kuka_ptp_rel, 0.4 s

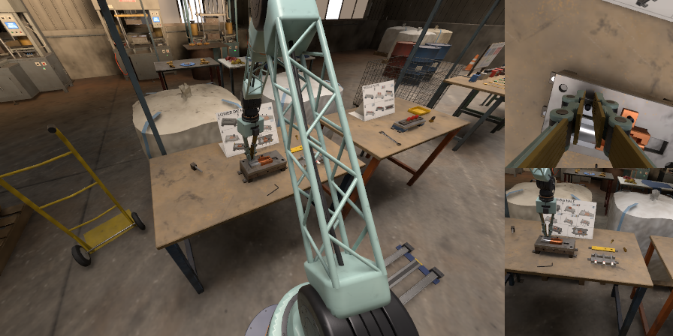R joints 13 45 97 0 38 -21, 828 -181 114, 0 0 -100, 15 -99 0, 14. Torso joints 189. Base. Camera 55 174 775, 67 -32 -67, -43 -90 0

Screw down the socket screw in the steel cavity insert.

PTP_REL {A1 -0.21, A2 -0.14, A3 0.31, A4 0.06, A5 -0.31, A6 -19.21}
